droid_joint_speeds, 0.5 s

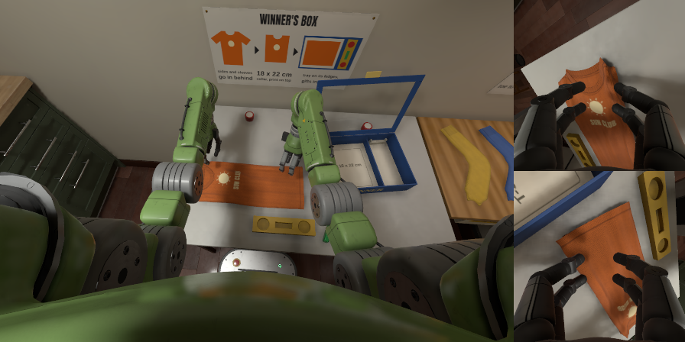R joints -10 6 49 42 121 156 -31, 471 -96 82, -35 7 -94, -85 39 34, 41, tips 18 -29 147, 18 29 147, -18 28 147, -18 -28 147. L joints 1 11 49 35 110 154 -89, 494 224 83, -36 7 -93, 86 -36 -36, 41, tips 18 29 147, 18 -28 147, -18 -28 147, -18 28 147. Torso joints 767. Base. Camera 97 5 792, 44 3 -90, 7 -100 0

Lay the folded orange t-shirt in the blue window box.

[-0.15, -0.25, 0.02, 0.45, -0.05, 0.12, 0.58, 0.62, 0.000, -0.004, 0.000, 0.000, 0.006, 0.000, 0.000, 0.006, 0.000, 0.000, -0.004, 0.000, -0.01, -0.28, 0.32, 0.09, 0.05, -0.10, -0.44, 0.63, 0.000, 0.004, 0.000, 0.000, -0.006, 0.000, 0.000, -0.006, 0.000, 0.000, 0.006, 0.000, 0.000, 0.000, 0.000, 0.000]
